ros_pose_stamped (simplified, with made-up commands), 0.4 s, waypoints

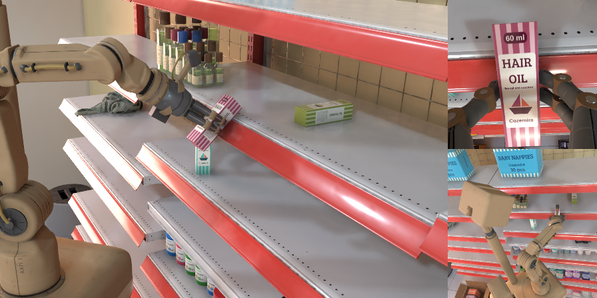R 356 173 1377, 58 59 -56, 71 -71 -1, 28, tips 0 -24 123, 10 19 123, -10 19 123. Camera 611 -694 1666, -24 90 -36, 96 27 2
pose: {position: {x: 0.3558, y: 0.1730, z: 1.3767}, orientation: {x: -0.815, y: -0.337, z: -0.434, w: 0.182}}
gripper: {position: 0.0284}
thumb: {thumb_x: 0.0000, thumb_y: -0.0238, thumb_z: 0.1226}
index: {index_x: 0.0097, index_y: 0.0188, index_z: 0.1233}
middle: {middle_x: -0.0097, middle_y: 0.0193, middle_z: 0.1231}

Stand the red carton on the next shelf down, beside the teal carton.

pose: {position: {x: 0.3189, y: 0.1423, z: 1.3021}, orientation: {x: -0.764, y: -0.361, z: -0.478, w: 0.240}}
gripper: {position: 0.0136}
thumb: {thumb_x: 0.0000, thumb_y: -0.0159, thumb_z: 0.1205}
index: {index_x: 0.0097, index_y: 0.0120, index_z: 0.1215}
middle: {middle_x: -0.0097, middle_y: 0.0136, middle_z: 0.1214}
